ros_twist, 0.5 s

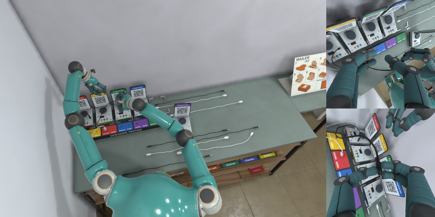R 578 326 293, 45 70 -55, 76 2 65, 6, tips 0 -14 129, 12 8 131, -12 10 131. L 598 428 333, 13 -37 -92, -5 -93 36, 18, tips 0 18 146, 12 -17 147, -12 -17 147. Base. Camera -236 -95 1388, 59 10 -80, 16 -99 -1

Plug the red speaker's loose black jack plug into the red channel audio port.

right_twist: {linear: {x: 0.031, y: 0.000, z: 0.018}, angular: {x: 0.00, y: 0.00, z: 0.00}}
right_gripper: {position: 0.000}
right_thumb: {thumb_x: 0.000, thumb_y: 0.000, thumb_z: 0.000}
right_index: {index_x: 0.000, index_y: 0.000, index_z: 0.000}
right_middle: {middle_x: 0.000, middle_y: 0.000, middle_z: 0.000}
left_twist: {linear: {x: -0.020, y: -0.078, z: 0.042}, angular: {x: -0.61, y: 0.09, z: 0.30}}
left_gripper: {position: 0.018}
left_thumb: {thumb_x: 0.000, thumb_y: 0.000, thumb_z: 0.000}
left_index: {index_x: 0.000, index_y: 0.000, index_z: 0.000}
left_middle: {middle_x: 0.000, middle_y: 0.000, middle_z: 0.000}
cmd_vel: {linear: {x: 0.000, y: 0.000}, angular: {z: 0.000}}
